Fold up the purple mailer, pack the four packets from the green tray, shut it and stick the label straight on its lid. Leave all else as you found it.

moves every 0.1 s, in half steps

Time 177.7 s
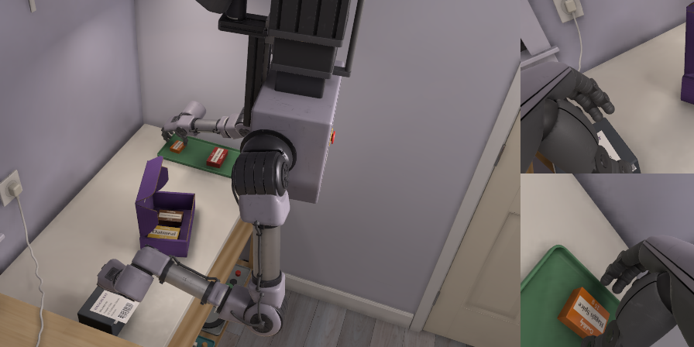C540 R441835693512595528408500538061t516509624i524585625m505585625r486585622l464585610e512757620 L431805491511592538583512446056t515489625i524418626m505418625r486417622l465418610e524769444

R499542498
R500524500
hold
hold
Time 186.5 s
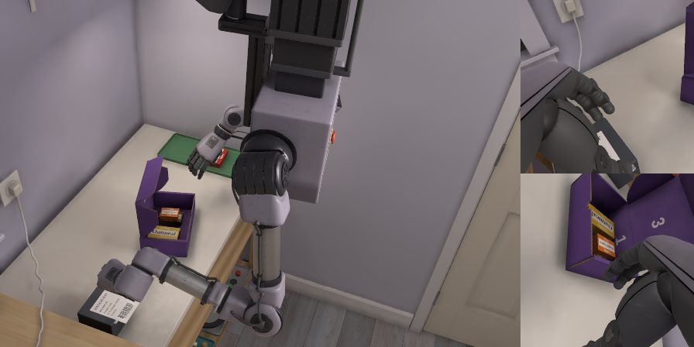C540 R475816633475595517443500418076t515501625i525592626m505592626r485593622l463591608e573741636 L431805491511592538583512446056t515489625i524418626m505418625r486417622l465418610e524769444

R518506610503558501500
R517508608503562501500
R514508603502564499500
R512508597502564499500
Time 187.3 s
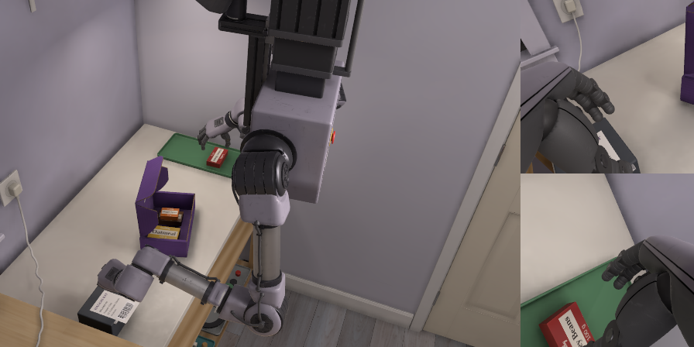C540 R481820670498595530400500494076t515501625i525592626m505592626r485593622l463592608e576737637 L431805491511592538583512446056t515489625i524418626m505418625r486417622l465418610e524769444

R504518549502564499500
R503518541502560499500
R501514523502540499500
hold
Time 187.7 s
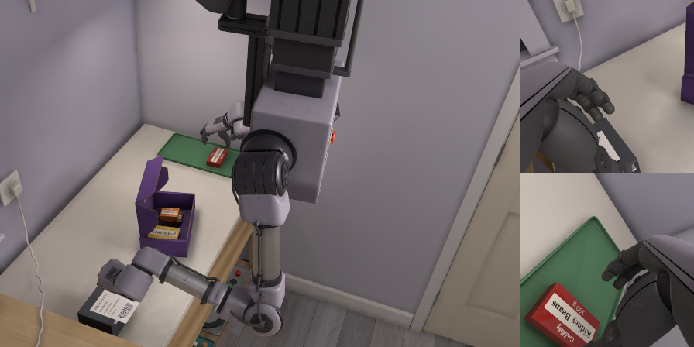C540 R482822677508595529404500527076t515501625i525592626m505592625r485593622l463592608e572746631 L431805491511592538583512446056t515489625i524418626m505418625r486417622l465418610e525769444

hold
R502500499502500499500
R500500500
R500506500t500501500
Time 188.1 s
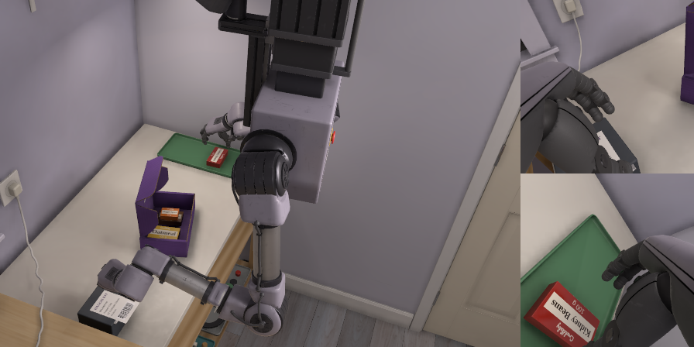C540 R482822677508595530404500528076t515501625i525592626m505592625r485593622l463592608e572746630 L431805491511592538583512446056t515489625i524418626m505418625r486417622l465418610e524769444

R497534499500502500500t500502500i500501500m500499500
R499564496t500507501i500499500m500498500
R497570492500502500500t500501500m500500499
R499562496t500503500i500500499m500499500
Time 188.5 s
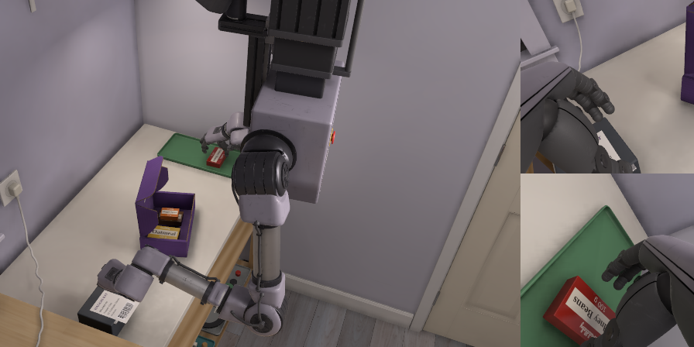C540 R482834676509595529404500529072t515504625i525591626m505591625r485593622l463592608e567754623 L431805491511592538583512446056t515489625i524418626m505418625r486417622l465418610e525769444

R497548499t500497499i500500499m500501500
R500544500
R499524498
R500508500
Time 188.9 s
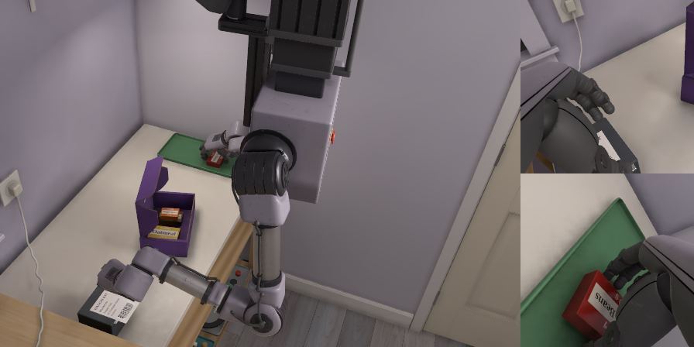C540 R481841676509595530404500529074t515502624i525591625m505592625r485593622l463592608e562759618 L431805491511592538583512446056t515489625i524418626m505418625r486417622l465418610e525769444

hold
Rt500503500i500497500m500498500r500499500l501494501
R500500500t500506500i499493500m500495500r500496500l502491501
Rt500506500l502492501
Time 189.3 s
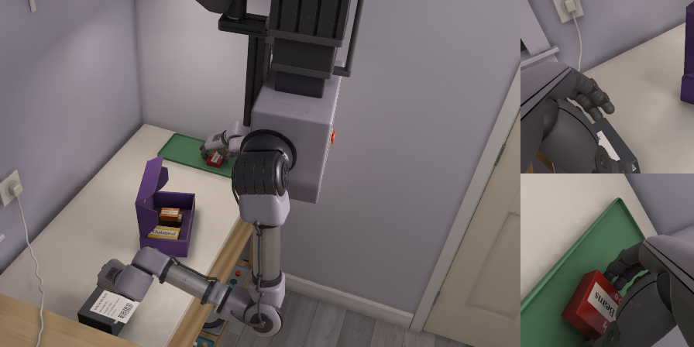C540 R482841676509595530404500529067t515506624i524587625m505589625r485590622l464584609e562759618 L431805491511592538583512446056t515489625i524418626m505418625r486417622l465418610e524769444

Rt500506500i499494500m500495500r500496500l501494500
Rt500505500i499494500m500495500r500496500l501494500
Rt500505500i499494500m500495500r500496500l501495500
Rt500505500i499495500m500495500r500495500l501494500
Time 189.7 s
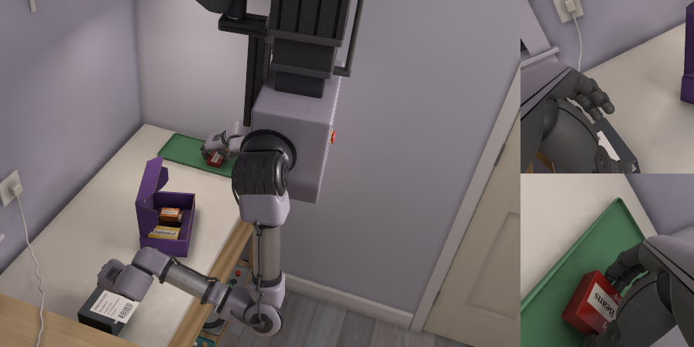C540 R481841676509595530404500529055t515511624i524580625m505583625r486585622l466578609e562759618 L431805491511592538583512446056t515489625i524418626m505418625r486417622l465418610e524769444

Rt500504500i500500501m500495500r500495500l501494500
Rt500499500m500495500r500495500l501495500
Rt500501500i500499500m500499500r500495500l500501500
Rt501506500i500496500r501493500
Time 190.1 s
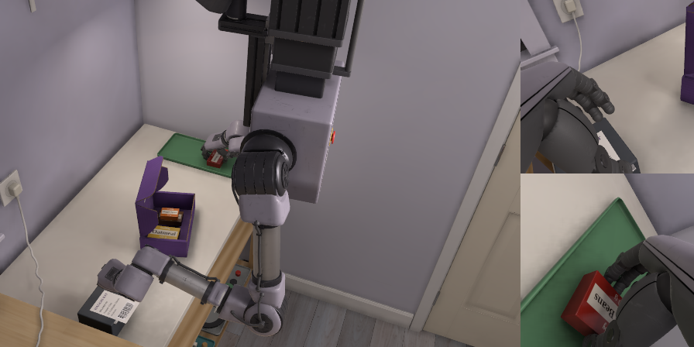C540 R481841676509595530404500529054t515511624i523580626m505580626r486579622l466574609e562759618 L431805491511592538583512446056t515489625i524418626m505418625r486417622l465418610e524769444

Rt501511499i500495499m500499499
Rt501513499i500494499m500498499r500498500
Rm500497499
Rt500513499i499493500m500496500r500498499l500499500
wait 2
R500484500i500493499r500498500
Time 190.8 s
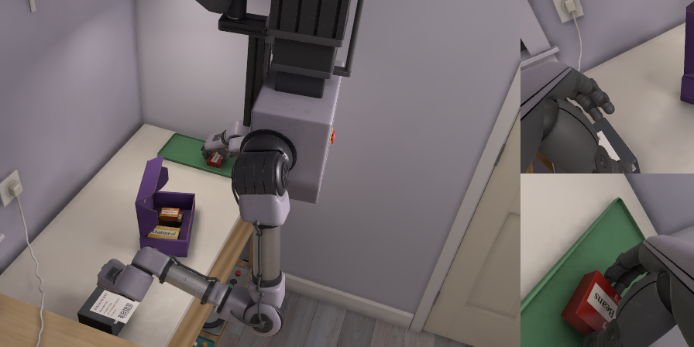C540 R481841676509595530404500529051t515513624i523579626m505579625r486578622l466574609e562759618 L431805491511592538583512446056t515489625i524418626m505418625r486417622l465418610e524769444

R500466500
R501456502
R499456498500496500500
R499458477500474500500
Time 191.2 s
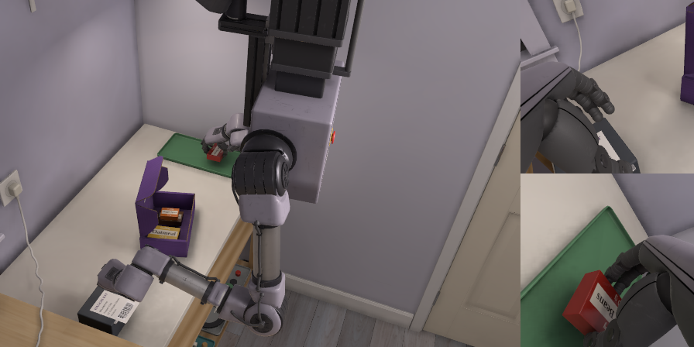C540 R481833676508595530404500526051t515513624i523579626m505580626r486578622l466574609e567755622 L431805491511592538583512446056t515489625i524418626m505418625r486417622l465418610e524769444

R497458454500448500500
R498460431500432500500
R496464419500430500500
R493468403498430501500
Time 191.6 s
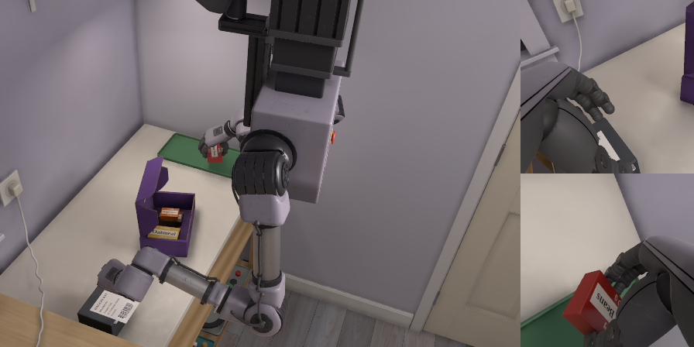C540 R480825661494595531402500480051t515513624i523579626m505580626r486577622l466574609e576745629 L431805491511592538583512446056t515489625i524418626m505418625r486417622l465418610e524769444

R491472391497430499500
R490476381497432499500
R488478377498436501500
R488482371498438501500
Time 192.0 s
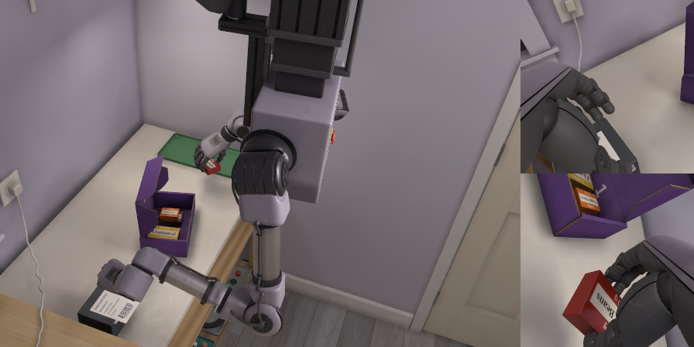C540 R478820637481595525421500438051t515513624i523579626m505580626r486577622l466574609e578742631 L431805491511592538583512446056t515489625i524418626m505418625r486417622l465418610e524769444

R487486374497442499500
R482486371497444499500
R478488372498446501500
R479490374498448501500
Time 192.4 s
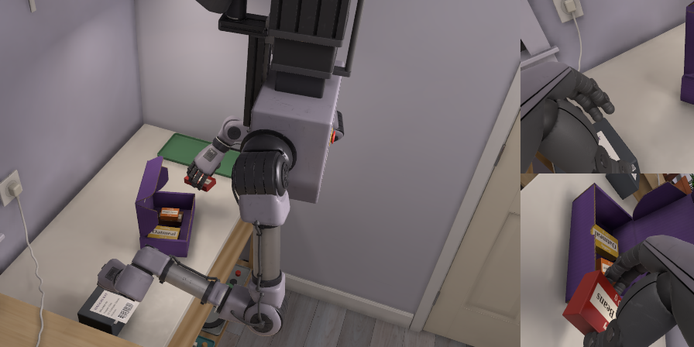C540 R474817611473595516451501413051t515513624i523579626m505580626r487577622l466574609e576754617 L431805491511592538583512446056t515489625i524418626m505418625r486417622l465418610e525769444

R479492374498452501500
R475492375498454501500
R474494372497454499500
R471494370499454498500
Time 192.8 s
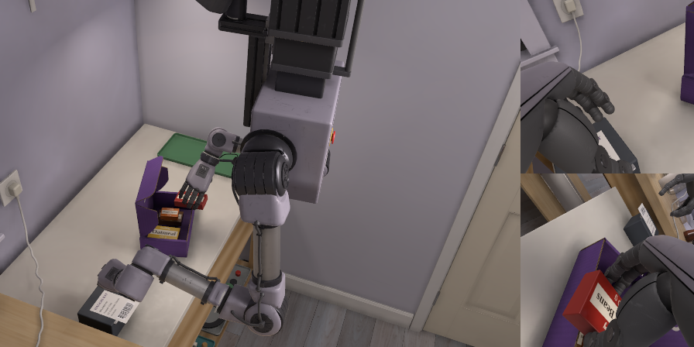C540 R469816585469595506482500402051t515513624i523579626m505580626r487577622l466574609e564769589 L431805491511592538583512446056t515489625i524418626m505418625r486417622l465418610e525769444

R472494381499458498500
R480494422498474501500
hold
R499500498499498498500
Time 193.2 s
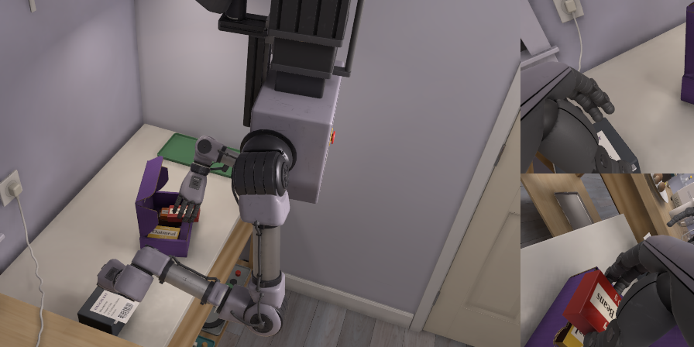C540 R466815572469595501498500400051t515513624i523579626m505580626r487577622l466574609e552771566 L431805491511592538583512446056t515489625i524418626m505418625r486417622l465418610e524769444

hold
hold
hold
hold
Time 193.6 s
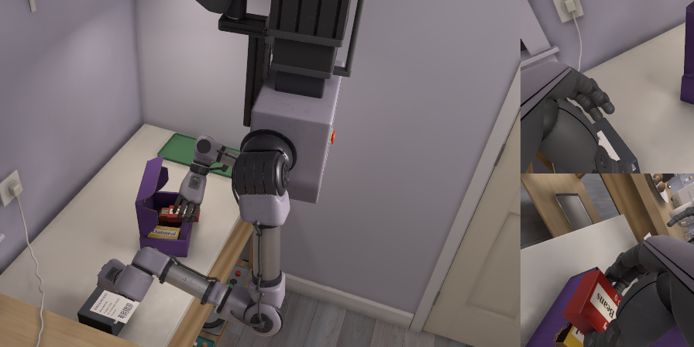C540 R466816572469595501498500400051t515513624i523579626m505580626r487577622l466574609e551772566 L431805491511592538583512446056t515489625i524418626m505418625r486417622l465418610e524769444

R473508501
R443518500
R427522501
R432526500
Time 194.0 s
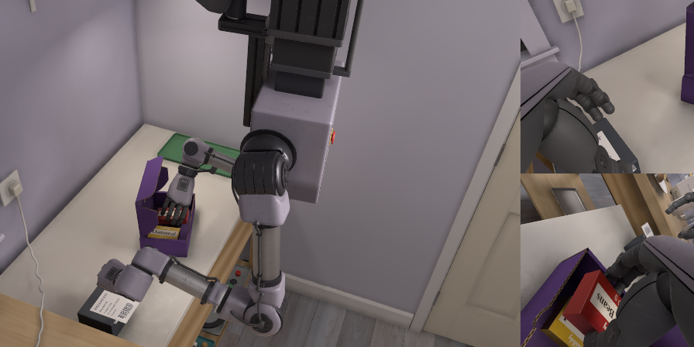C540 R455819572470595500498500400051t515513624i523579626m505580626r487577622l466574609e542773567 L431805491511592538583512446056t515489625i524418626m505418625r486417622l465418610e525769444

R452538501
R471552501
R488558502
R496554499
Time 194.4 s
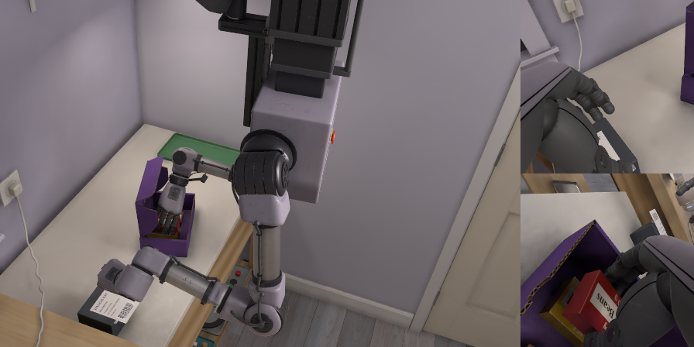C540 R449830572470595500498500400051t515513624i523579626m505580626r487577622l466574609e535773569 L431805491511592538583512446056t515489625i524418626m505418625r486417622l465418610e525769444

R500540500501500502500
R500526500t501509499i500495499m500497499
Rt500503500i500498500m500499500
R500502500t500499500i500501500m500501500r500501500
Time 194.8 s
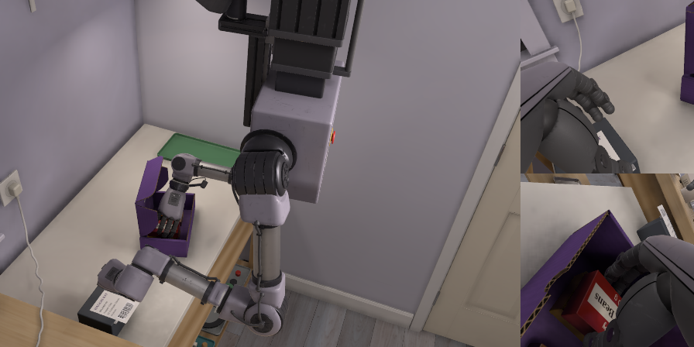C540 R449835572469595500498500400053t515512624i523580626m505580626r486578622l466574609e534773570 L431805491511592538583512446056t515489625i524418626m505418625r486417622l465418610e524769444

Rl500501500
Ri500501500m500501500r500501500l500502500
Rt500499500i500501500m500501500r500502500
Rt500497500i500503500m500503500r500504500l499504500
Rt500494500i501506500m500506500r499509500l499506500
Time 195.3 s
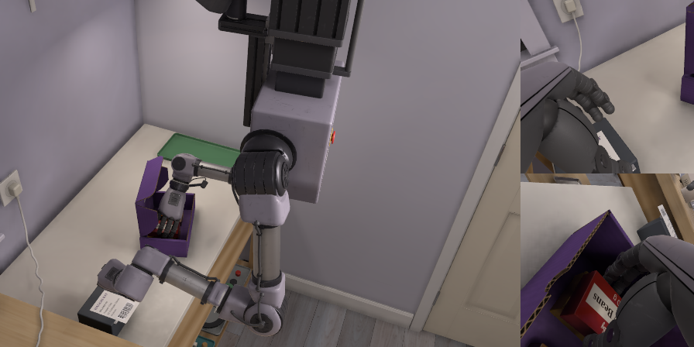C540 R449835572469595501498500400057t515510624i524582626m505582626r486580622l466577609e535773570 L431805491511592538583512446056t515489625i524418626m505418625r486417622l465418610e524769444

Rt500496500r499507500l498510500
Rl499506501
hold
Rl500501500
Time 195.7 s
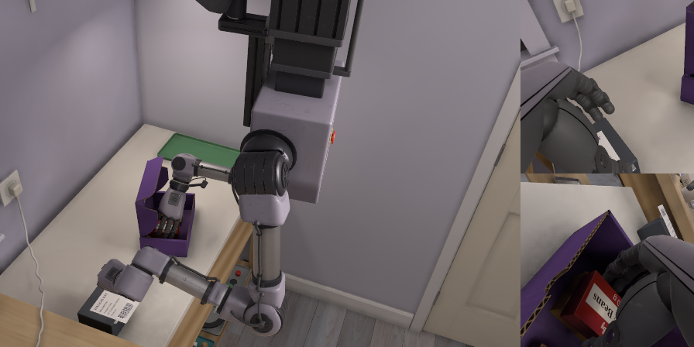C540 R449835572469595501498500400066t515506624i524587626m505587626r486587622l464586610e534773570 L431805491511592538583512446056t515489625i524418626m505418625r486417622l465418610e524769444

hold
hold
R513470500
R525440500
R537430498
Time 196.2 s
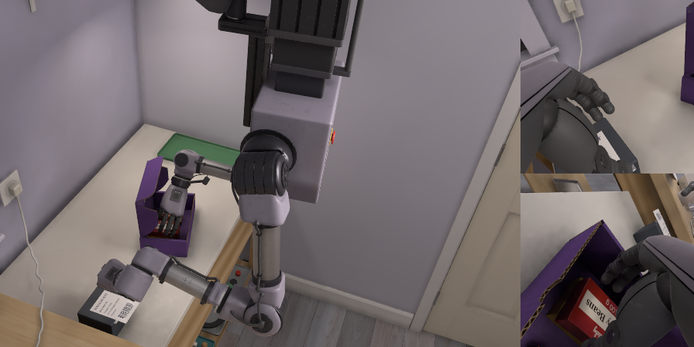C540 R451829572469595501498500400066t514506624i524587626m505587626r486587622l464587610e538773569 L431805491511592538583512446056t515489625i524418626m505418625r486417622l465418610e524769444

R548432499
R563442498
R573448505500502500500 L499500503
R553434526496510506500 L490502508501498508500
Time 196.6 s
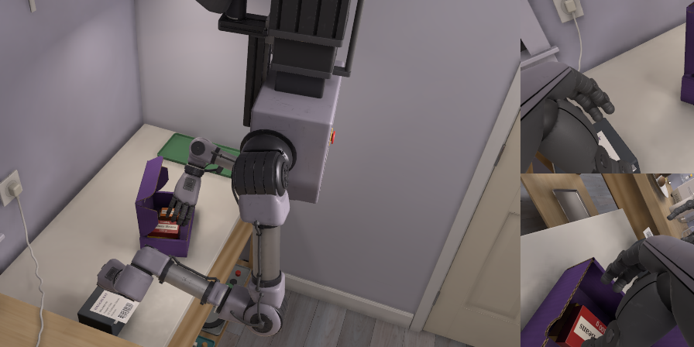C540 R463816572469595501497500400066t514506624i524587626m505587626r486587622l464587610e550772567 L431805491511592538583512446056t515489625i524418626m505418625r486417622l465418610e524769444

R518416553494518513500 L481504513503496514500
R496402569491524516500 L475504519504496518500
R486402566487530513500 L475504519504496520500
R476404561485538507500 L474504517503496520500
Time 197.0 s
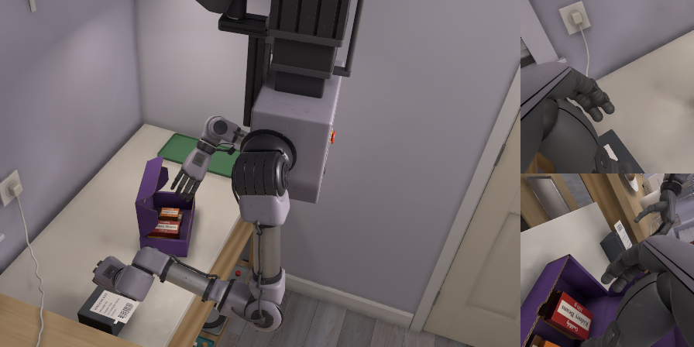C540 R465798584460592502481493402066t514506624i524587626m505587626r486587622l464587610e562769591 L426806494500591540583523448056t515489625i524418626m505418625r486417622l465418610e525770449

R463404559482544502500 L474506517502496518500
R448414551480550496500 L474504517504496518500
R434420550480556490500 L474506517504496518500
R426438544482558483500 L473504515502496518500
